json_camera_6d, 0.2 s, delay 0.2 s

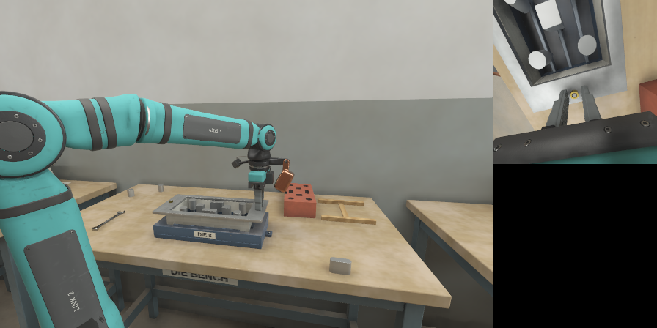R 43 135 793, 1 98 21, 26 -21 94, 22. Camera 408, -1 -98 -21
{"arm": {"position": [0.043, 0.135, 0.793], "rotation": [-0.966, -0.044, 0.255, 0.259, -0.206, 0.944], "gripper": 0.022}}

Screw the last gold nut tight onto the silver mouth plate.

{"arm": {"position": [0.043, 0.134, 0.792], "rotation": [-0.741, 0.152, -0.654, -0.671, -0.152, 0.725], "gripper": 0.022}}
